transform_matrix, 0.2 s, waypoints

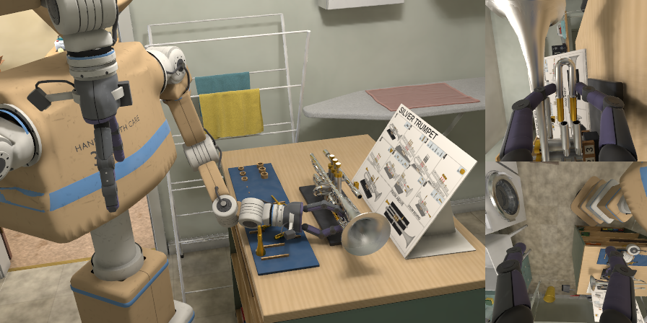R 297 -260 479, 0 0 -100, -57 82 0, 126, tips 0 -74 146, 0 74 147. L 484 324 76, 97 24 -4, -5 3 -100, 28, tips 0 23 146, 0 -22 146. Base. Camera 728 -716 784, -40 80 -44, 91 42 -6
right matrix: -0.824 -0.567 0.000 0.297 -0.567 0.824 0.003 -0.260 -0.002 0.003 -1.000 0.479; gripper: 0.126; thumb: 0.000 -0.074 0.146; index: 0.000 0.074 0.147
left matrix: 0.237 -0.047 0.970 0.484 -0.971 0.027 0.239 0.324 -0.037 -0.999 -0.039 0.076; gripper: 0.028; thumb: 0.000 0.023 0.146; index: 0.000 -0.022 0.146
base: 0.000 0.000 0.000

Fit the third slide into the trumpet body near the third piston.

right matrix: -0.824 -0.567 0.000 0.297 -0.567 0.824 0.004 -0.260 -0.002 0.003 -1.000 0.480
left matrix: 0.238 -0.026 0.971 0.487 -0.971 -0.012 0.238 0.327 0.006 -1.000 -0.028 0.075; gripper: 0.013; thumb: 0.000 0.015 0.144; index: 0.000 -0.012 0.143
